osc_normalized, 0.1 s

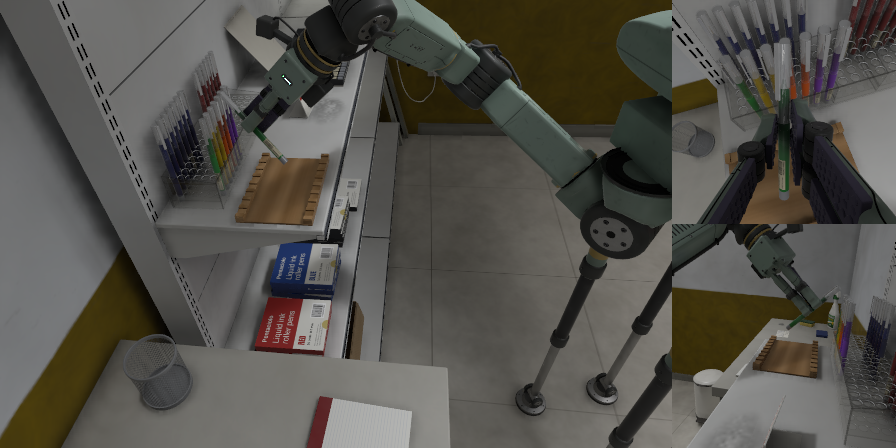R 826 -134 360, 65 -30 -70, -53 -84 -12, 10. Base. Camera 786 532 728, -8 -73 -68, -98 17 -7

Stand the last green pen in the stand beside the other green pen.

[0.043, 0.024, 0.031, -0.096, -0.071, -0.074, 0.87, 0.000, 0.000, 0.000]
